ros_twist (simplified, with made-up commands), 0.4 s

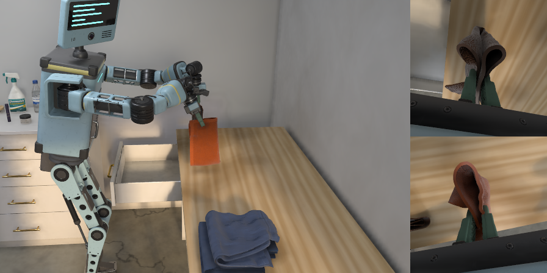R 605 -139 1068, 43 -9 -90, 0 -99 10, 12. L 603 145 1068, 8 0 -100, 100 0 8, 10. Base. Camera 415 -1990 1772, 10 92 -38, 99 -10 1

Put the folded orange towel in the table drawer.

right_twist: {linear: {x: -0.100, y: 0.003, z: 0.022}, angular: {x: 0.08, y: -0.01, z: 0.00}}
right_gripper: {position: 0.006}
left_twist: {linear: {x: -0.090, y: 0.026, z: 0.023}, angular: {x: 0.00, y: 0.07, z: 0.00}}
left_gripper: {position: 0.005}
cmd_vel: {linear: {x: 0.000, y: 0.000}, angular: {z: 0.000}}
